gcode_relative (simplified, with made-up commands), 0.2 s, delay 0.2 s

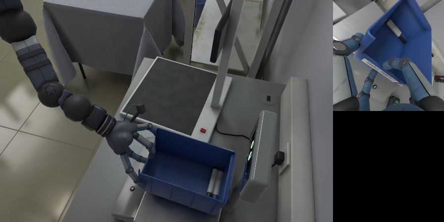R 489 -194 926, 81 -2 -58, -2 -100 1, 145, tips 0 -71 146, -7 0 135, -1 90 143, -52 0 147. Base. Camera 625 -530 1610, -17 58 -79, 96 28 0

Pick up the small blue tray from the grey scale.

G91 G1 X0.9 Y-0.4 Z-4.3 A-0.1 B-0.6 C0.0 S130.1
